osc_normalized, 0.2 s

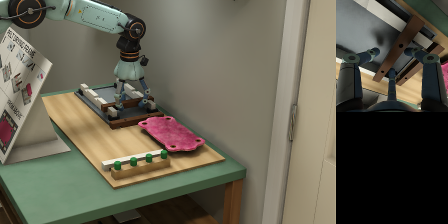R 690 61 47, 0 4 -100, -2 -100 -4, 63, tips 0 -39 147, 34 20 147, -34 20 147. Base. Camera -69 -1434 732, 48 79 -39, 86 -51 3

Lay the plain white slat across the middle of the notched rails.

[0.000, 0.000, 0.009, 0.000, 0.000, 0.000, 0.14, 0.000, 0.006, 0.000, 0.000, 0.000, 0.000, 0.000, 0.000, 0.000, 0.000, 0.000, 0.000]
